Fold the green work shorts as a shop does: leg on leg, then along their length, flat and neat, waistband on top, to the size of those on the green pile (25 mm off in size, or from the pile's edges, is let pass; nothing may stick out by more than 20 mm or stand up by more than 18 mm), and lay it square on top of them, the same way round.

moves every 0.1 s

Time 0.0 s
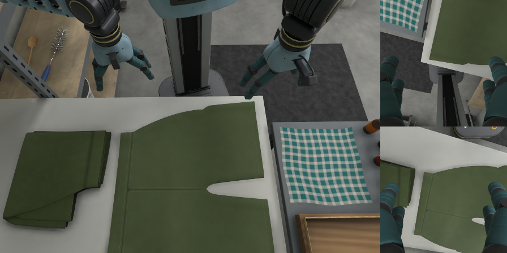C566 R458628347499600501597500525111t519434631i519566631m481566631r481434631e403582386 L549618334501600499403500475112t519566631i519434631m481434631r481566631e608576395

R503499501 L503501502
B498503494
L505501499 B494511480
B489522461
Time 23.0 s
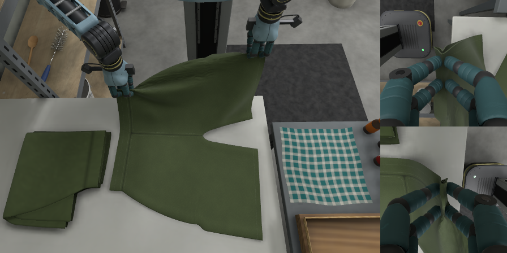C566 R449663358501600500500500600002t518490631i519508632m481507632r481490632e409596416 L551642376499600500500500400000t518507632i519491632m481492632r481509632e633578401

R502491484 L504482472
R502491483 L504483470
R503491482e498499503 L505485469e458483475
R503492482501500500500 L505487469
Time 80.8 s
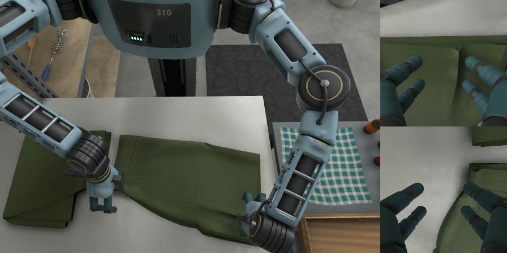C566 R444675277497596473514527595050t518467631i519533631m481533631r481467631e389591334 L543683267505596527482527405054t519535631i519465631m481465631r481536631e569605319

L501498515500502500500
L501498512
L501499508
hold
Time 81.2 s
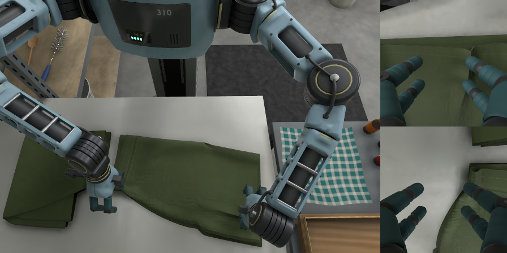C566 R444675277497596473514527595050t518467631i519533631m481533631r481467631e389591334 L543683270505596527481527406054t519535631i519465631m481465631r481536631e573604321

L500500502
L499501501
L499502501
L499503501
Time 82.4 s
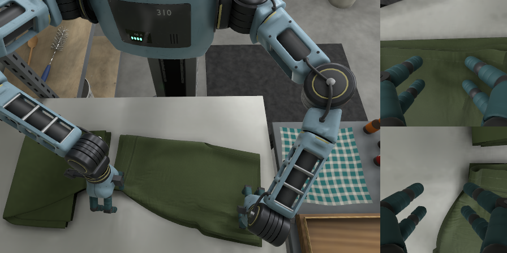C566 R444675277497596473514527595050t518467631i519533631m481533631r481467631e389591334 L543688271505596527481528406054t519535631i519465631m481465631r481535631e572606320

hold
hold
hold
L500497502
L499494502
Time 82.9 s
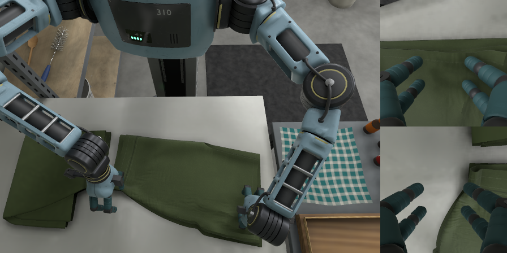C566 R444675277497596473514527595050t518467631i519533631m481533631r481467631e389591334 L543688271505596527481527406053t519535631i519465631m481465631r481535631e572607320

L499491502
L499488502
L500486502
L500484501
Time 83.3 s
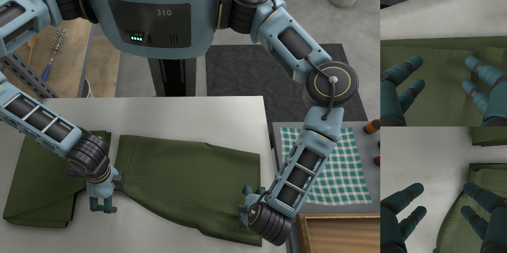C566 R444675277497596473514527595050t518467631i519533631m481533631r481467631e389591334 L543685271505596527481527406053t519535631i519465631m481465631r481535631e573605321

L499485501500501499500
L499486501
L499487502
L499489501e497493498
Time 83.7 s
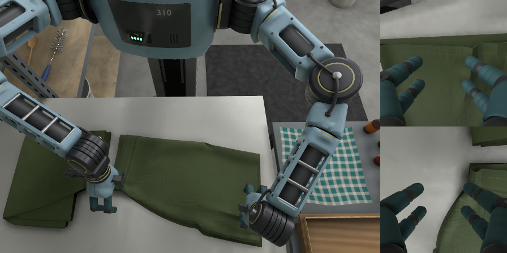C566 R444675277497596473514527595050t518467631i519533631m481533631r481467631e389591334 L543680271506596527480528406053t519535631i519465631m481465631r481535631e573603321

hold
L500496501
hold
hold
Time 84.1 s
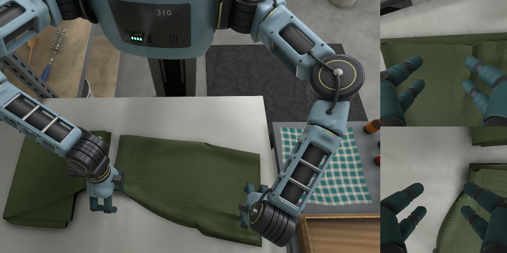C566 R444675277497596473514527595050t518467631i519533631m481533631r481467631e389591334 L543679271506596527480528406053t519535631i519465631m481465631r481535631e573601321

hold
L497495502499500502500
L494490502498500504500
L491485501497501506500
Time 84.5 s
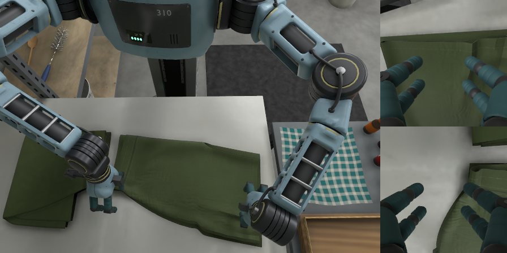C566 R444675277497596473514527595050t518467631i519533631m481533631r481467631e389591334 L542677271504597526479526406053t519535631i519465631m481465631r481535631e574601322

L489483501497501508500
L487481501497501509500
L485480501496501510500
L484479501496501510500
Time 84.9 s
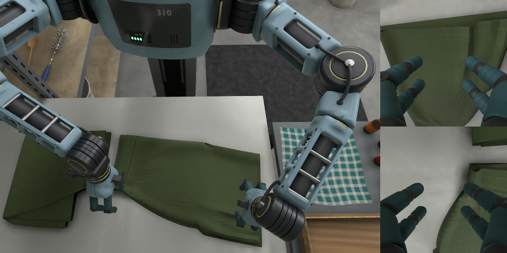C566 R444675277497596473514527595050t518467631i519533631m481533631r481467631e389591334 L538671271494597522476520405053t519535631i519465631m481465631r481535631e577599324

L481478501495502511500
L479478501495502511500
L477478501495502512500
L476479502498502513500
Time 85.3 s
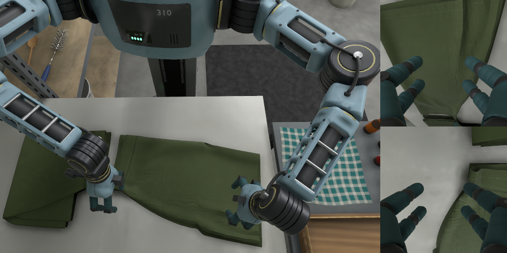C566 R444675277497596473514527595050t518467631i519533631m481533631r481467631e389591334 L531664271482597517471512405053t519535631i519465631m481465631r481535631e580598326

L474479502500502514500
L472480503501503515500
L471481504501503515500
L470482505501504515500
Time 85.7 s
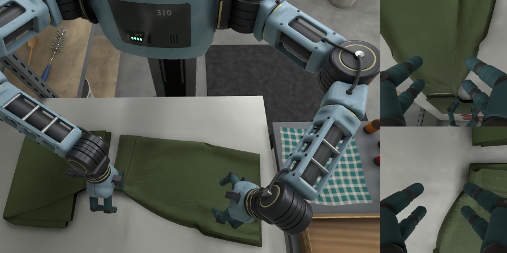C566 R444675277497596473514527595050t518467631i519533631m481533631r481467631e389591334 L521657272467592520467508406053t519535631i519465631m481465631r481535631e580598326

L469483506502504514500
L468485507502504514500
L468486508502503513500
L470488508502503513500
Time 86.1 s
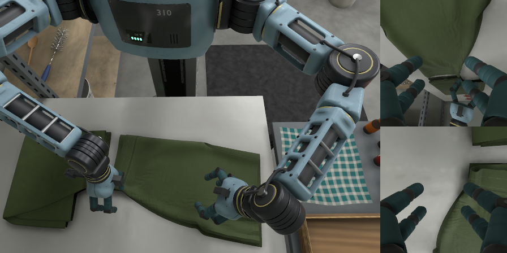C566 R444675277497596473514527595050t518467631i519533631m481533631r481467631e389591334 L511652275454586524461505408053t519535631i519465631m481465631r481535631e579599325

L471488508501503512500
L472490508501503511500e494501495
L474491508501502510500
L476493507501502509500
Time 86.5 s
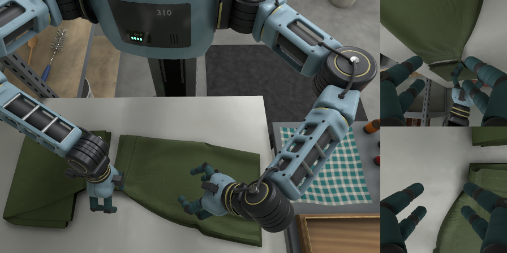C566 R444675277497596473514527595050t518467631i519533631m481533631r481467631e389591334 L501649277445579527458502409053t519535631i519465631m481465631r481535631e578600324

L480494506501502508500
L486496504
hold
hold
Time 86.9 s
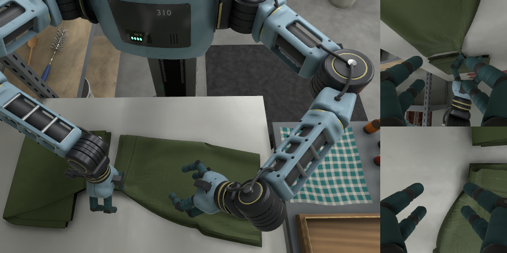C566 R444675277497596473514527595050t518467631i519533631m481533631r481467631e389591334 L497648278441575529457500410053t519535631i519465631m481465631r481535631e576601323

hold
hold
Re497511499
Re488529501
Re486546501
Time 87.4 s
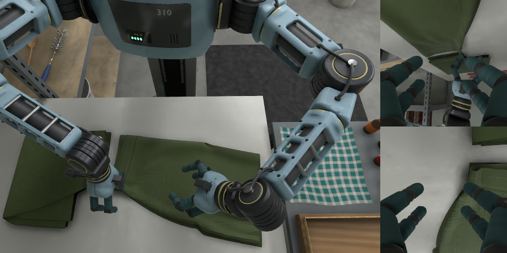C566 R444674277497596473513527595050t518467631i519533631m481533631r481467631e388594334 L497648278441575529457500410053t519535631i519465631m481465631r481535631e576601323

R499500501e486556504 Le498499499
Re490559506
Re495560508
Re501560510
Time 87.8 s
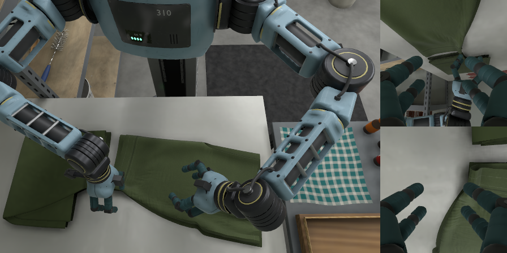C566 R444674277497596474513527595050t518467631i519533631m481533631r481467631e384613336 L497648278441575529457500410053t519535631i519465631m481465631r481535631e576600323

Re507559511
Re512558513
Re518556514
Re525555516
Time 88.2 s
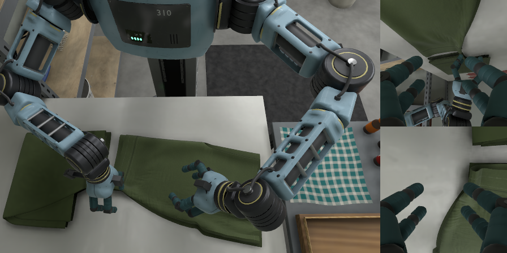C566 R444674277497596474514527595050t518467631i519533631m481533631r481467631e387632340 L497648278441575529457500410053t519535631i519465631m481465631r481535631e576600323

Re531552517
Re529542515
R499500502
hold
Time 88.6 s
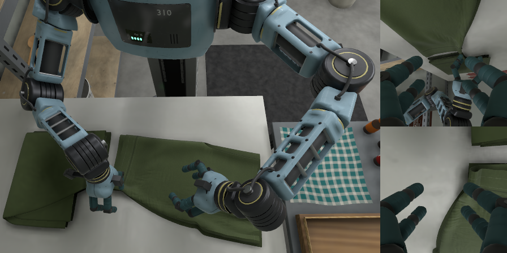C566 R444675277497596474514526595050t518467631i519533631m481533631r481467631e395646344 L497648278441575529457500410053t519535631i519465631m481465631r481535631e576600323

hold
R500500501
hold
hold
R495497498e496494498 L497499503499502499500
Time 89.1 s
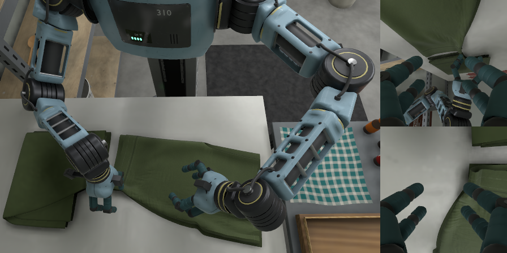C566 R444675277497596473514527595050t518467631i519533631m481533631r481467631e396647344 L497648278441575529457500410053t519535631i519465631m481465631r481535631e576600323

R489494495501499500500e490488496 L494499504498504498500
R482491493e484482494 L491500505497507497500
R479489491502499500500e483480494 L489500506497508496500
R476488490e485482495 L488501507496509495500
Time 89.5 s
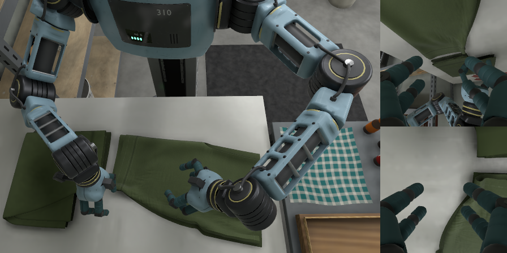C566 R438672274497597475513525596050t518467631i519533631m481533631r481467631e391642343 L494648280446578531450499413053t519535631i519465631m481465631r481535631e574599322

R475487490502499500500 L487501508496510495500
R474486489502499500500 L487502508495510495500
R473486488502499500500 L486502508495511495500
R473487488503499500500 L485502508494512494500
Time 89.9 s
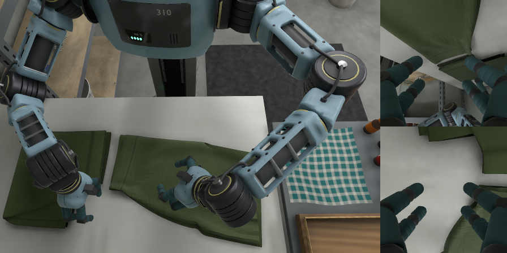C566 R429668271497597477512523597050t518467631i519533631m481533631r481467631e388637342 L490649282454583532440497420053t519535631i519465631m481465631r481535631e570598320

R473487488503499500500 L484503509494512494500
R473487488503498500500 L483504509494513493500
R474488489 L482505510494513493500
R475489489502499500500 L481506510494514493500
